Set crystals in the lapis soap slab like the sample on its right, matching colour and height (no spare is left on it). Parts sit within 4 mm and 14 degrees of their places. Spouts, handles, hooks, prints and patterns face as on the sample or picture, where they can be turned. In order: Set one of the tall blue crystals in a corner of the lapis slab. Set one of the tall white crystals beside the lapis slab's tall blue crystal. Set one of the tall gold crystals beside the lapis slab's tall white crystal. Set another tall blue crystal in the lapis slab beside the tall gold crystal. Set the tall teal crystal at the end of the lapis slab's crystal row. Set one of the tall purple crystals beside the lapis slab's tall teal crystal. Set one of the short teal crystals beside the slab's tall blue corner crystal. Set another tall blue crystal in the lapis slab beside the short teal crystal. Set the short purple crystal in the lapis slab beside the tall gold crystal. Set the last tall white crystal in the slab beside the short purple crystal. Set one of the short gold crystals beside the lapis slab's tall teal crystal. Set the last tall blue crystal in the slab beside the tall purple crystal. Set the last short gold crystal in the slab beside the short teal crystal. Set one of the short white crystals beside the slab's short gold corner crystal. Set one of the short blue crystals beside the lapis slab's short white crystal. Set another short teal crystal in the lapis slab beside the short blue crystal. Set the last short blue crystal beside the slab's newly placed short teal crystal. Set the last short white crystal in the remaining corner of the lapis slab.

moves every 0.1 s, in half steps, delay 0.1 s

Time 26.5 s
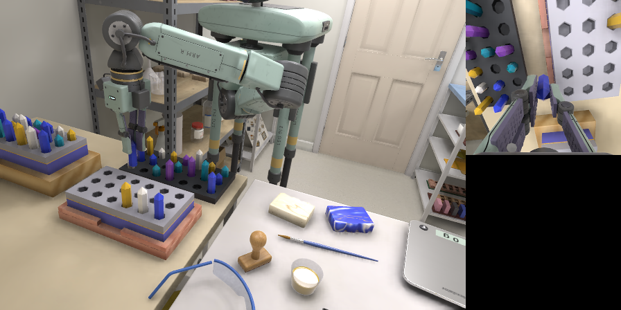C527 R450581411500600501451501413016e535545431

R492494380498488500500
R492500386498486500500
R494510410496486500500
R496516440496488500500
R498512470
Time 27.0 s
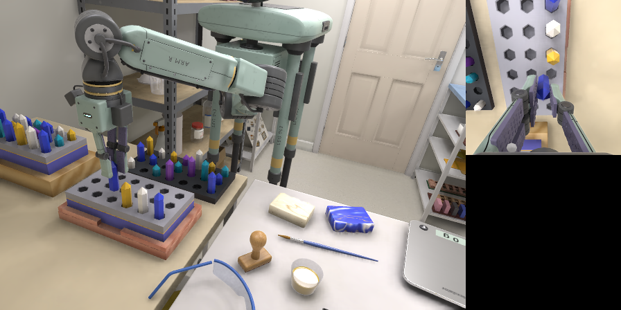C527 R448581384500600501461501408016e523547428

hold
R500502498
hold
R500502500
R498508500
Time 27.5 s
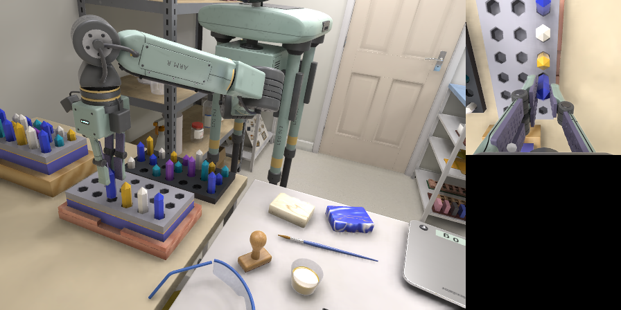C527 R448582382499600500463500407016e521548428

R498516502
R500524502
R500524500
R500518500
R500512500500498500510
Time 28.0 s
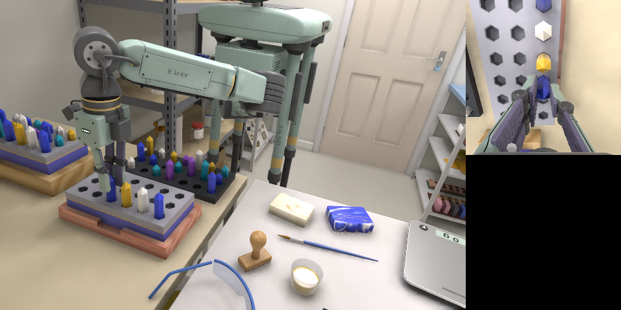C527 R448587382499600500463500407016e523550427

R500506500500498500508
hold
hold
hold
hold
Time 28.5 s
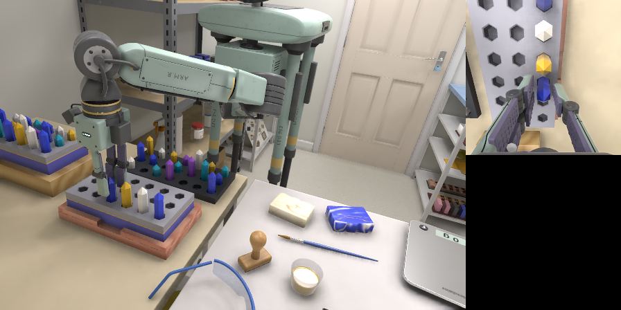C527 R448588382499600500464500407027e523550427

hold
hold
hold
R500472500
R502444502
R518432518500504500500
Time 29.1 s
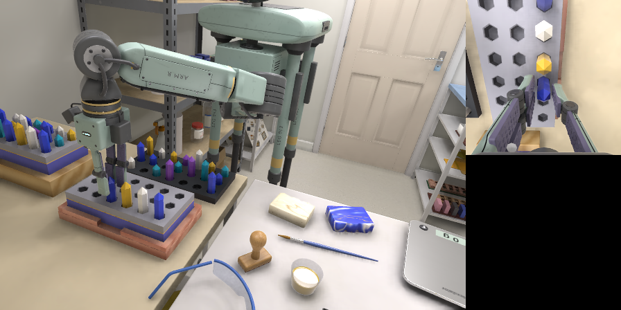C527 R448586382499600500464500407025e523550427

R536442536500508498500
R558470554500508498500
R568496568500508500500
R574516574502508500500
R574522574502508500500
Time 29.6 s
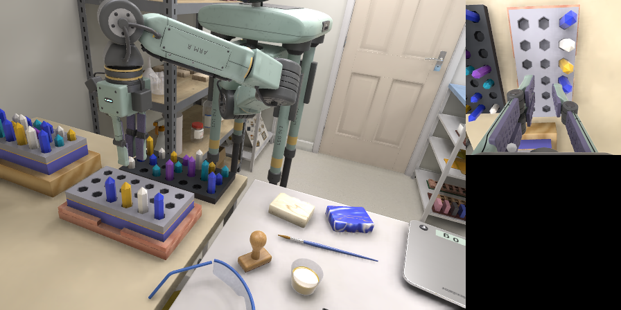C527 R458575392500600499459499409025e534544432

R572526574502508500500
R574528574502508500500
R574530574502508500500
R572530572502508498500
R570534572504508498500e578524546
